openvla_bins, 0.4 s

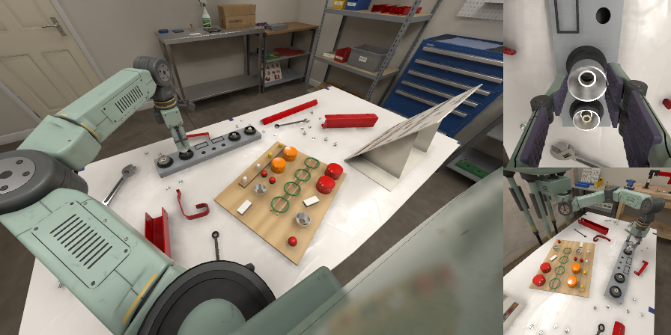R -268 -98 639, 0 68 74, 53 63 -57, 41. Base. Head -29 48. Camera 505, 0 -67 -74

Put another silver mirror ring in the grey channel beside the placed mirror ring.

128 130 132 128 128 128 68 128 128 128 128 128
